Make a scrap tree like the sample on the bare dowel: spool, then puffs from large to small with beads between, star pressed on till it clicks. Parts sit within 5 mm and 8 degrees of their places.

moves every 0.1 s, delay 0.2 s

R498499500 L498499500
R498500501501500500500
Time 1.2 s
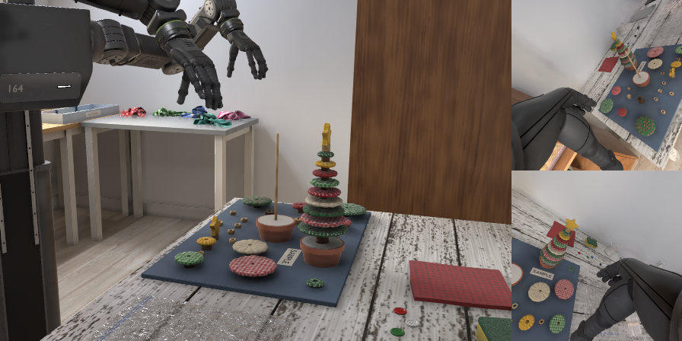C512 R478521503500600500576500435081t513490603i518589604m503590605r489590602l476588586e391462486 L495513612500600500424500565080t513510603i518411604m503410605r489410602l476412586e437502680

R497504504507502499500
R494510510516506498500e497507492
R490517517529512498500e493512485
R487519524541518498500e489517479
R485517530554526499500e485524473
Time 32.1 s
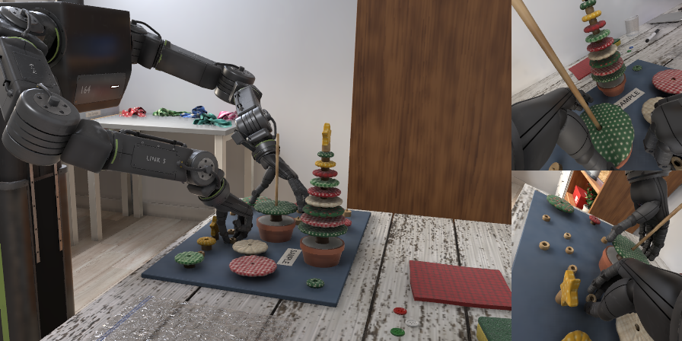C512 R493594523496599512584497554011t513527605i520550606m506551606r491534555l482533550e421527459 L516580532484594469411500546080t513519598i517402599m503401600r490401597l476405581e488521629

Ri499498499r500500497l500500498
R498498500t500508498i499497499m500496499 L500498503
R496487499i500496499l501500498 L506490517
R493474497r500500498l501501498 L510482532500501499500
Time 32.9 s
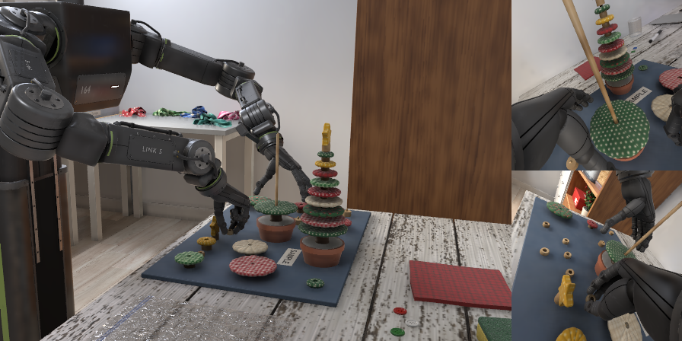C512 R491589522496599512584497554009t513528605i520548606m506550606r491534552l482533547e419524456 L518576539485594470411501546080t513519598i517402599m503401600r490401597l476405581e488517637

R508440504500506500500 L462492518508517492500
R516440508500511500500e518478501 L463495516508517492500
R522441511500514500500e525478506 L465504510506514494500
R525442512500515500500 L470513504505510496500
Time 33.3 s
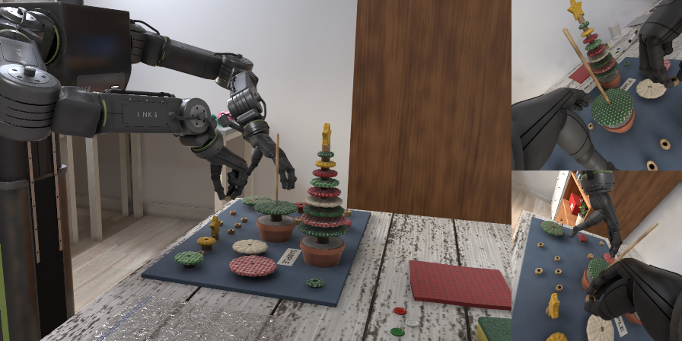C512 R491567521497599512586496552009t513528605i521548606m506550606r492535551l482534546e418516453 L508571549490598481422504563080t513519598i517402599m503401600r490401597l476405581e487512645

R525443513500515500500 L480513500
R526444513500515500500
R532452515500513500500 L496502500
R538464517500510500500
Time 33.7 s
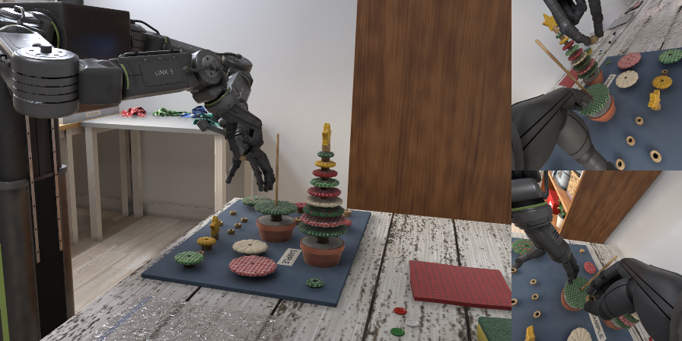C512 R499547525499599512593496536009t513528605i521548606m506550606r492535551l482534546e427509455 L498574551494599489432504573080t513519598i517402599m503401600r490401597l476405581e486513647

R536484516
R528500512500503499500
R516506507
Rt502507498i499497499m499496498r500500499l500500499
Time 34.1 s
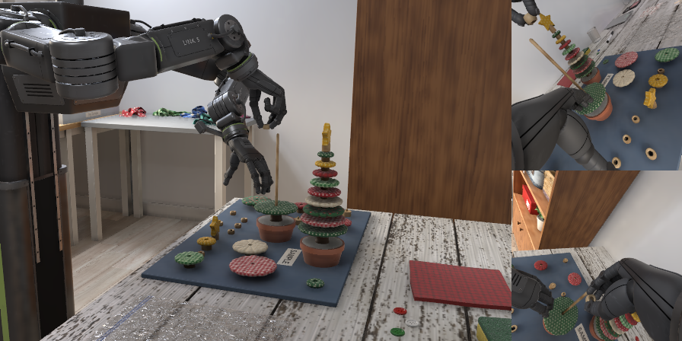C512 R511533531500599512597497523009t513528605i521548606m506550606r492535551l482534546e439503464 L497574551493599489432504573080t513519598i517402599m503401600r490401597l476405581e486513646

hold
hold
hold
Ll500498499
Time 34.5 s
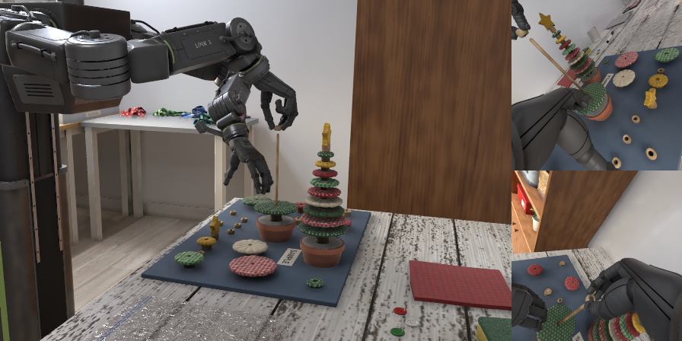C512 R516535533501599512597496522008t514528605i520548606m505549606r492535550l482534545e442504467 L497574551493599489432504573080t513519598i517402599m503401600r490401597l476405581e486513646

Lt500499501i501502501m500501501r500501500
Rt499507498 Lt500497503i501504503m501503502r500520503l500506504
Lt500494504i502507504m501506504r500551493l502531510
Lt501492504i502508504m502508504r501561468l505557495
